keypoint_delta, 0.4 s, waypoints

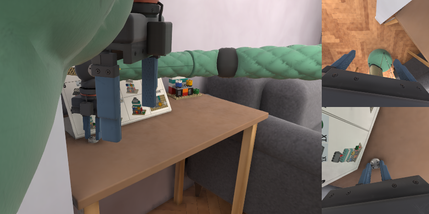R -201 352 713, -1 100 -7, 98 0 -19, 25. L -33 118 310, 0 100 0, 30 0 95, 110. Base. Camera 1113, 1 34 94, 100 -3 0

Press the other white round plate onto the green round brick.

R511407510524499496476499505 L500500500 B500500500
